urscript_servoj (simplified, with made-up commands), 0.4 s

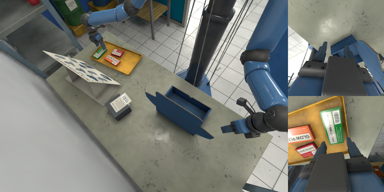R joints 60 32 53 0 -85 -59, 350 -681 54, 1 0 -100, -2 -100 0, 67. L joints 21 16 98 13 -115 29, 501 325 165, 4 -21 -98, 69 -70 17, 56. Torso joints 816. Base. Camera 779 145 820, -29 -33 -90, -56 82 -13
right: servoj([1.0463, 0.5594, 0.9248, 0.0039, -1.4794, -1.0224])
right: rq_move(73)
left: servoj([0.3621, 0.2755, 1.7046, 0.2299, -2.0066, 0.5054])
left: rq_move(102)
set_torso([0.816])
set_base([0.000, 0.000, 0.0000])

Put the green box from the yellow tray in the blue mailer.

right: servoj([1.0348, 0.6027, 0.7534, 0.0068, -1.3595, -1.0052])
left: servoj([0.3621, 0.2751, 1.7056, 0.2299, -2.0069, 0.5054])
set_base([0.000, 0.000, -0.0001])
